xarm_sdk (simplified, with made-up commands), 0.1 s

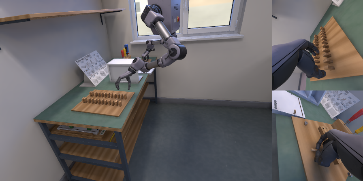R 406 -417 816, 0 0 -100, 57 82 0, 0, tips 15 38 108, 21 54 109, 5 44 65, -12 41 58, -27 39 53. L 200 446 900, -5 40 -92, -90 -42 -13, 65, tips 15 -6 124, 24 -87 125, 5 -87 125, -14 -86 122, -36 -87 109. Base. Camera -416 1291 1417, 45 -76 -47, -88 -46 -11
right.set_servo_cartesian([406.4, -416.8, 815.6, -179.9, -0.2, 145.5])
right.set_gripper_position(0)
right.move_thumb(15.0, 38.0, 107.6)
right.move_index(21.4, 53.5, 109.4)
right.move_middle(5.0, 43.7, 65.4)
right.move_ring(-11.6, 41.0, 57.8)
right.move_little(-27.4, 38.6, 52.9)
left.set_servo_cartesian([199.9, 446.5, 899.7, -171.7, 22.1, -62.0])
left.set_gripper_position(579)
left.move_thumb(14.8, -6.5, 124.1)
left.move_index(24.1, -86.9, 125.3)
left.move_middle(5.0, -86.7, 125.4)
left.move_ring(-14.3, -86.4, 122.2)
left.move_little(-36.5, -87.1, 109.5)
base.move(0.0, 0.0, 0.0)

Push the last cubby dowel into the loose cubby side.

right.set_servo_cartesian([406.9, -417.2, 833.3, -179.9, -0.2, 145.6])
right.set_gripper_position(3)
right.move_thumb(16.2, 43.8, 104.8)
right.move_index(20.5, 46.7, 105.4)
right.move_middle(5.0, 43.7, 63.3)
right.move_ring(-11.5, 41.2, 57.2)
right.move_little(-27.2, 38.9, 51.6)
left.set_servo_cartesian([200.0, 446.2, 899.7, -171.8, 22.1, -62.0])
left.set_gripper_position(578)
left.move_thumb(14.9, -6.6, 124.2)
left.move_index(24.1, -87.1, 125.3)
left.move_middle(5.0, -86.6, 125.3)
left.move_ring(-14.4, -86.6, 122.4)
left.move_little(-37.0, -87.2, 108.9)
